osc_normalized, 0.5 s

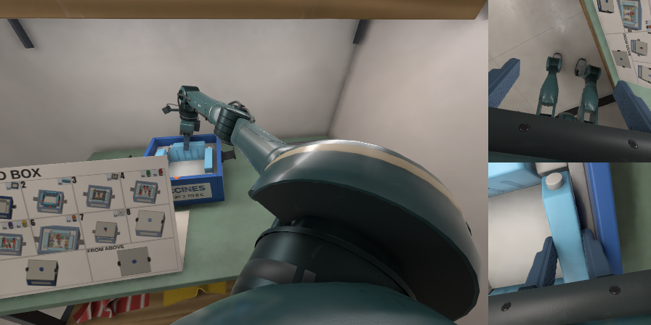R 611 -502 904, 18 16 -97, 63 -78 -2, 30. L 469 103 1190, 0 0 -100, 0 -100 0, 110. Base. Head -59 38. Camera 73 -74 1309, 41 -68 -61, -86 -51 0

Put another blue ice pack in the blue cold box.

[0.001, -0.001, 0.036, 0.000, 0.000, 0.000, 0.19, 0.000, 0.000, 0.000, 0.000, 0.000, 0.000, -1.00, 0.000, 0.000, 0.000, 0.000, 0.000]
